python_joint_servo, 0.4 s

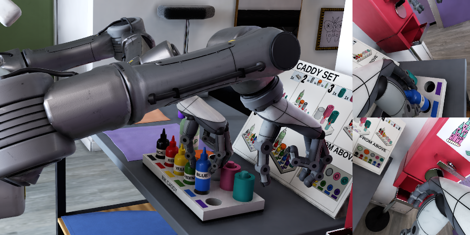R joints 58 122 -45 103 -75 65 -158, 467 -527 184, 0 0 -100, 97 -26 0, 56, tips 13 15 134, 25 86 135, 7 87 135, -11 44 71. L joints 107 18 -73 110 69 -72 76, 471 -257 95, 0 0 -100, -71 71 0, 25, tips 15 -28 134, 26 -70 135, 6 -70 135, -11 -47 60. Torso joints 487. Base. Camera -56 -1136 525, 44 85 -31, 90 -44 6
right.servo_j([1.015, 2.131, -0.793, 1.795, -1.312, 1.142, -2.751])
right.gripper.move(0.056)
right.move_thumb(0.013, 0.015, 0.134)
right.move_index(0.025, 0.086, 0.135)
right.move_middle(0.007, 0.087, 0.135)
right.move_ring(-0.011, 0.044, 0.071)
left.servo_j([1.870, 0.320, -1.281, 1.916, 1.203, -1.252, 1.328])
left.gripper.move(0.025)
left.move_thumb(0.015, -0.028, 0.134)
left.move_index(0.026, -0.070, 0.135)
left.move_middle(0.006, -0.070, 0.135)
left.move_ring(-0.011, -0.047, 0.060)
torso.move(0.487)
base.move(0.000, 0.000, 0.000)

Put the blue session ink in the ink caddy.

right.move_thumb(0.013, 0.014, 0.134)
right.move_index(0.026, 0.087, 0.135)
right.move_ring(-0.011, 0.044, 0.070)
left.servo_j([1.861, 0.317, -1.289, 1.917, 1.192, -1.248, 1.330])
left.gripper.move(0.010)
left.move_thumb(0.015, -0.044, 0.130)
left.move_index(0.025, -0.061, 0.133)
left.move_middle(0.006, -0.064, 0.132)
left.move_ring(-0.011, -0.046, 0.060)
